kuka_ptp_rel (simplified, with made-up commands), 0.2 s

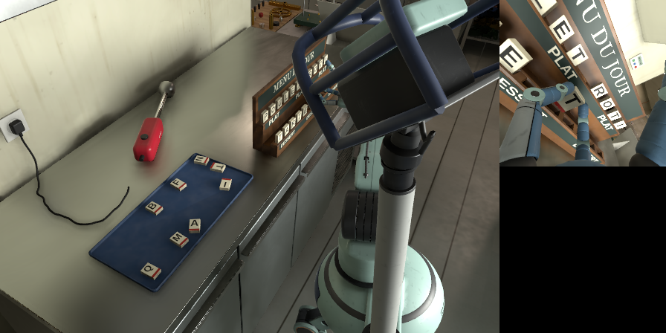R joints 90 74 54 106 83 -66, 203 -732 121, 97 -26 1, -23 -85 48, 92, tips 0 -24 146, 98 57 127, -22 14 146. Torso joints 268. Base. Camera 42 705 971, 23 -71 -66, -96 -29 -1

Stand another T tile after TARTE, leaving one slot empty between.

PTP_REL {A1 -0.12, A2 1.26, A3 -2.21, A4 -0.16, A5 0.17, A6 0.12}
GRIP(77.5)
